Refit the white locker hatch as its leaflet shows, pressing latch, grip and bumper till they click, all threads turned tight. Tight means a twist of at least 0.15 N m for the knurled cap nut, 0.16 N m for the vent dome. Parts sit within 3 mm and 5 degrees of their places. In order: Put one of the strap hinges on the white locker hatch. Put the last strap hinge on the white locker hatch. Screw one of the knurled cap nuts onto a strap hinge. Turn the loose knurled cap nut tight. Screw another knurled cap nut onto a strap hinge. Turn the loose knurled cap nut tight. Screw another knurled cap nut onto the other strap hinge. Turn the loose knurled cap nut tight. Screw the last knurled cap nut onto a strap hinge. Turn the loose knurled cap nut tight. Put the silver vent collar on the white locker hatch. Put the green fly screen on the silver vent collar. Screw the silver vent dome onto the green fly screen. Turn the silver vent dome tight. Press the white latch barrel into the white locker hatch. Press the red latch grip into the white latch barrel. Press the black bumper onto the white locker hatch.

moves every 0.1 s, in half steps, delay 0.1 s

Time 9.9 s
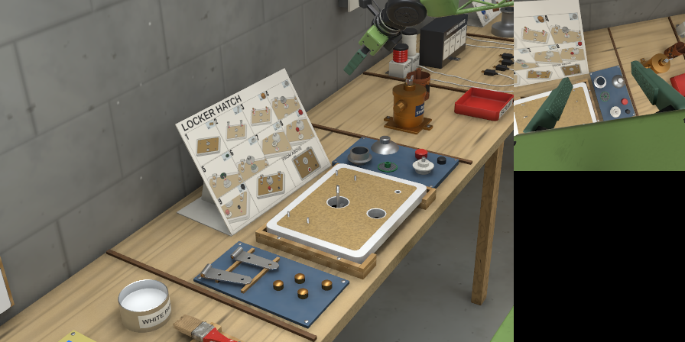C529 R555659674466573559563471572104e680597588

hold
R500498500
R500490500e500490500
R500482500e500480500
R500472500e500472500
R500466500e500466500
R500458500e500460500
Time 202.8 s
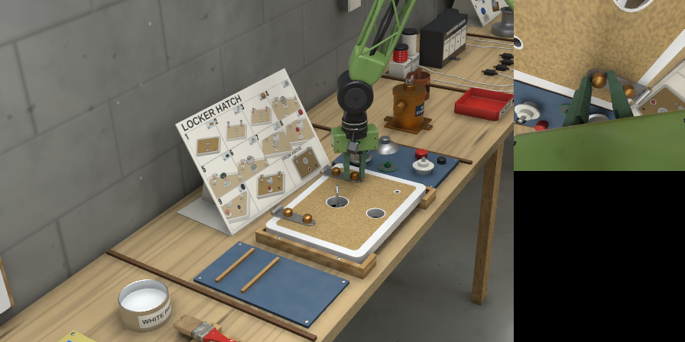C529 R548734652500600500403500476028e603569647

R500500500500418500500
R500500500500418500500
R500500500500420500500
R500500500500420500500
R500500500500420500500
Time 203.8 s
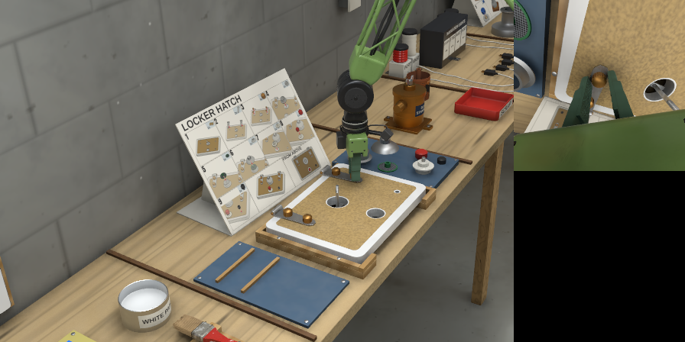C529 R548734652500600500519500402028e603569647

R500500500500420500500
R500500500500420500500
R500500500500420500500
R500500500500420500500
R500500500500420500500
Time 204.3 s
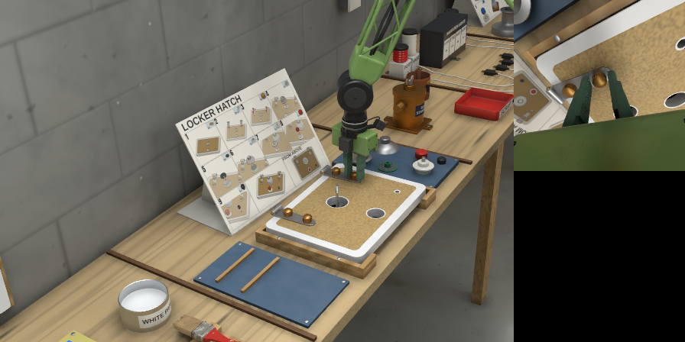C529 R548734652499600500581500441028e603569647

R500500500500418500500
R500500500500416500500
R500500500500416500500
R500500500500418500490
R500500500501442502500
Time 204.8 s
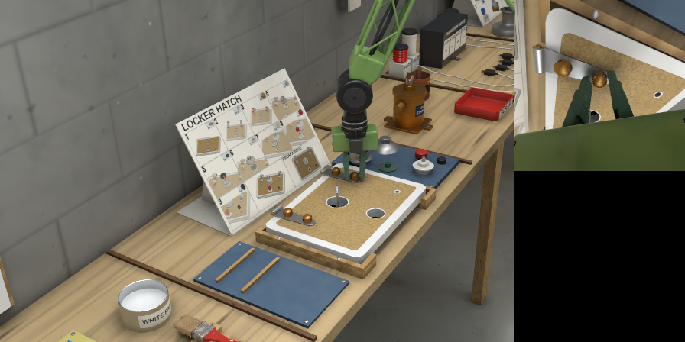C529 R548734652500600499599500514028e603569647

hold
R498500501500496500493
hold
R498500501500526500500
R498500501500560500500
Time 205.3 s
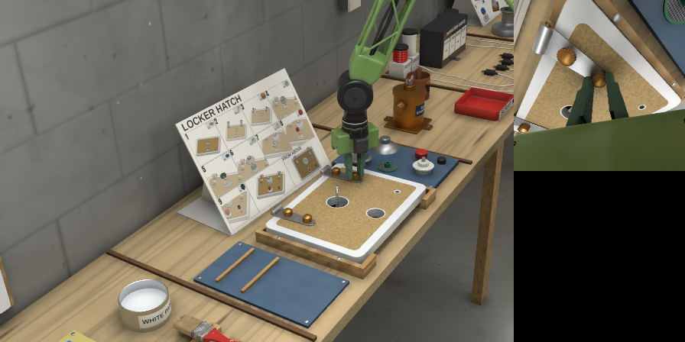C529 R548735652500600500595500530021e603569647

R498500501500578500500
R498500501500584500500
R498500501500586500500
R498500501500586500500
R498500501500584500500
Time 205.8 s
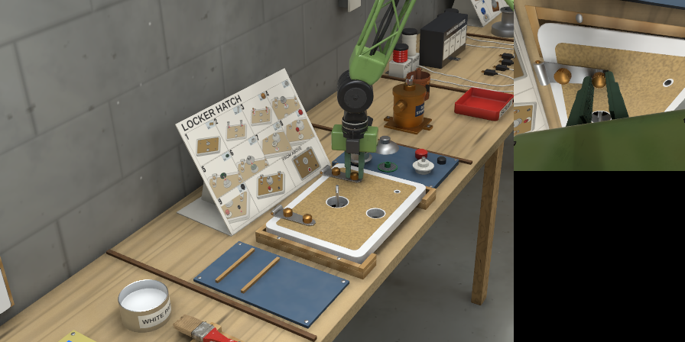C529 R548735652500600500592500460021e603569647

R498500501500582500500
R498500501500582500500
R498500501500582500500
R500500500500582500500
R500500500500584500500
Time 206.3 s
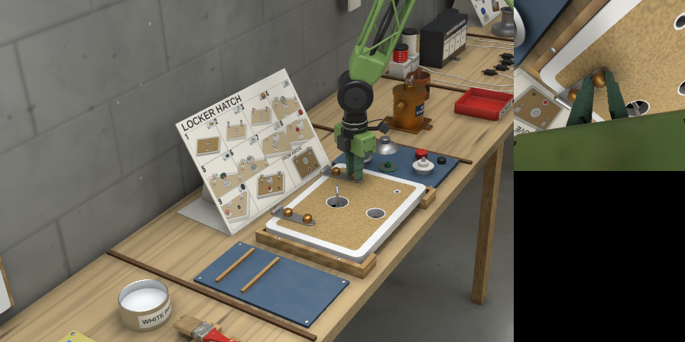C529 R548735652500600500540500408021e603569647

R500500500500582500500
R500500500500580500500
R500500500498580501500
R500500500498580501500
R500500500500580500500
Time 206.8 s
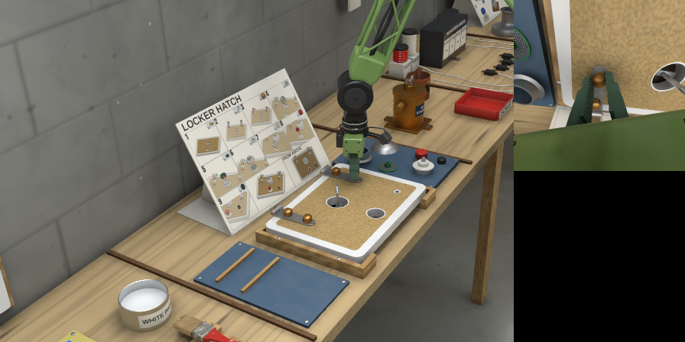C529 R548735652499600500466500406021e603569647

R500500500500580500500
R500500500500582500500
R500500500500582500500
R499500498500582500500
R499500498500584500500
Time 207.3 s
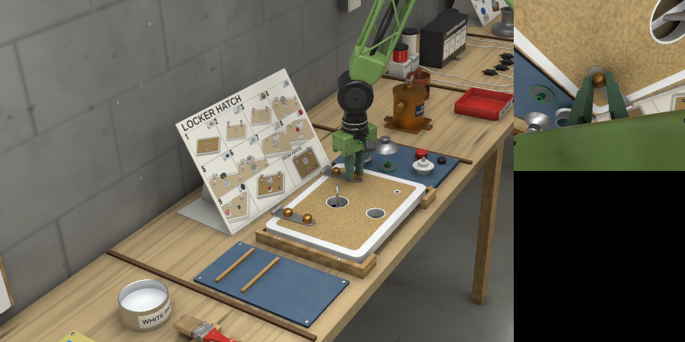C529 R548735652500600500410500456021e603569647

R499500498500584500500
R499500498500582500500
R499500498500582500500
R499500498498582501500
R497500499498582501500
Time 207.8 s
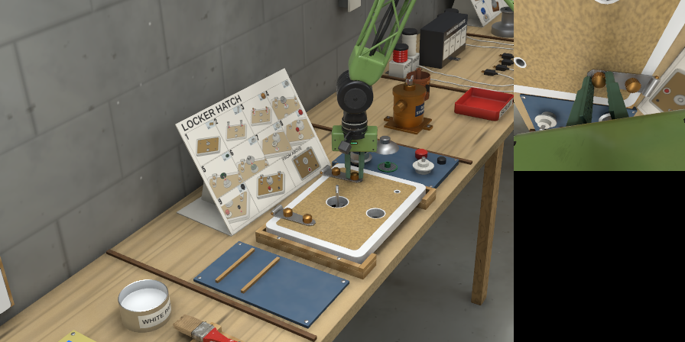C529 R549735652500600501405500531021e603569647

R497500499500584500500
R497500499501584502500
R497500499501582502500
R500500500500582500500
R500500500500582500500
